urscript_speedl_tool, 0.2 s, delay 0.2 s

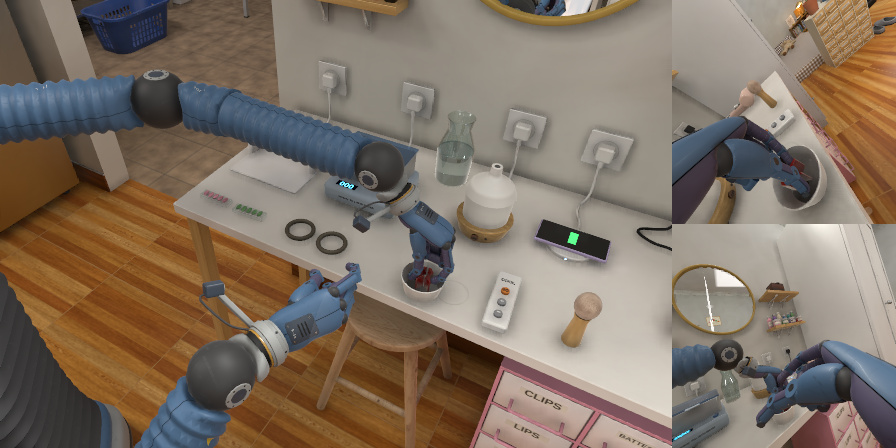R -7 585 547, 26 30 92, 91 -41 -12, 29, tips 15 10 144, 15 72 142, 6 36 78, -9 32 70. L 170 712 658, 5 100 -7, -92 7 40, 17, tips 16 -16 145, 15 -59 143, 7 -37 67, -9 -36 57. Camera 750, 0 66 75, 100 0 0

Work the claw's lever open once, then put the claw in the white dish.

speedl(in_tool([0.000, 0.000, 0.000, 0.00, 0.00, 0.00]), a=5) # right
rq_move(193) # right
set_thumb([0.000, 0.000, 0.000]) # right
set_index([0.000, 0.000, 0.000]) # right
set_middle([0.000, 0.000, 0.000]) # right
set_ring([0.000, 0.000, 0.000]) # right
speedl(in_tool([-0.001, 0.000, 0.002, 0.00, 0.00, 0.00]), a=5) # left
rq_move(251) # left
set_thumb([0.000, 0.000, 0.000]) # left
set_index([0.000, 0.000, 0.000]) # left
set_middle([0.000, 0.000, 0.000]) # left
set_ring([0.000, 0.000, 0.000]) # left
